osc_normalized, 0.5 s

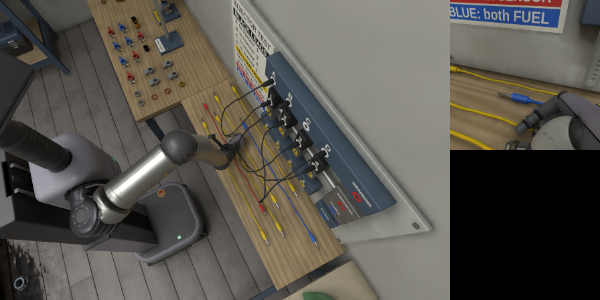R 547 28 812, 4 70 -72, 100 -9 -3, 5, tips 12 27 105, 13 52 105, 5 37 62, -8 34 55. Base. Camera 375 -426 1819, 10 38 -92, 89 -45 -8

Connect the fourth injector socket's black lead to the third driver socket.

[-0.033, -0.073, 0.005, 0.000, 0.000, 0.000, 0.65, 0.000, -0.036, 0.000, 0.000, 0.040, -0.001, 0.000, 0.000, 0.000, 0.000, 0.000, 0.000, 0.000, 0.000, 0.000]
